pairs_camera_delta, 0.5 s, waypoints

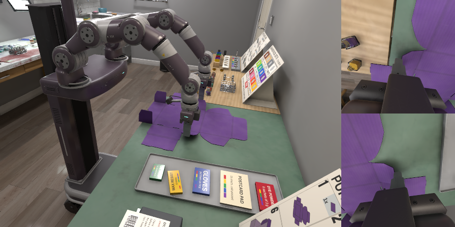R 68 83 914, -4 86 50, -27 47 -84, 0. L 172 -90 1214, -4 86 52, -28 49 -83, 0. Base. Camera 574, 5 -86 -51

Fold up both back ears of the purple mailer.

R: position x=-1 y=-3 z=-8 rotation rx=+4.4 ry=+0.8 rz=-1.0 grip=+1 | L: position x=+2 y=-8 z=+1 rotation rx=-4.3 ry=-0.9 rz=+1.1 grip=+1 | base forward=+0 left=+0 turn_left=+0.0
